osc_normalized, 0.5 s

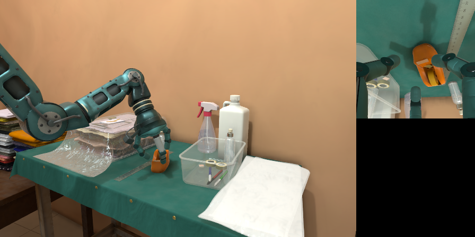R 551 -150 69, 37 1 -93, 49 84 21, 60, tips 0 -36 153, 31 18 153, -37 21 153. Camera -75 -643 351, 81 54 -21, 55 -83 0

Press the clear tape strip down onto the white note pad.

[0.185, -0.062, -0.068, 0.002, 0.005, 0.001, 0.40, 0.000, 0.042, -0.012, -0.042, -0.026, -0.011, 0.060, -0.033, -0.008]
